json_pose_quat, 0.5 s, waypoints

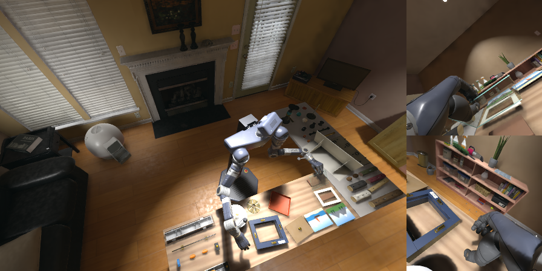R 534 -473 158, 0 26 -97, 100 2 0, 46, tips 15 17 125, 21 77 126, 3 78 126, -13 78 122, -28 80 109. L 474 453 115, 82 -17 -55, -54 11 -83, 0, tips 15 -42 123, 23 -55 125, 6 -54 125, -10 -42 57, -22 -42 52. Base. Camera 518 -757 1587, -54 28 -79, 50 86 -3
{"right": {"position": [0.534, -0.473, 0.158], "rotation": [0.092, -0.695, -0.707, -0.092], "gripper": 0.046, "thumb": [0.015, 0.017, 0.125], "index": [0.021, 0.077, 0.126], "middle": [0.003, 0.078, 0.126], "ring": [-0.013, 0.078, 0.122], "little": [-0.028, 0.080, 0.109]}, "left": {"position": [0.474, 0.453, 0.115], "rotation": [0.299, -0.555, 0.684, -0.366], "gripper": 0.000, "thumb": [0.015, -0.042, 0.123], "index": [0.023, -0.055, 0.125], "middle": [0.006, -0.054, 0.125], "ring": [-0.010, -0.042, 0.057], "little": [-0.022, -0.042, 0.052]}, "base": [0.000, 0.000, 0.000]}

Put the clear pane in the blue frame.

{"right": {"index": [0.021, 0.077, 0.125], "middle": [0.004, 0.078, 0.126]}, "left": {"position": [0.478, 0.452, 0.127], "rotation": [0.302, -0.554, 0.682, -0.370], "thumb": [0.017, -0.055, 0.118], "index": [0.021, -0.045, 0.121], "middle": [0.005, -0.045, 0.120], "ring": [-0.010, -0.044, 0.056], "little": [-0.021, -0.042, 0.051]}}
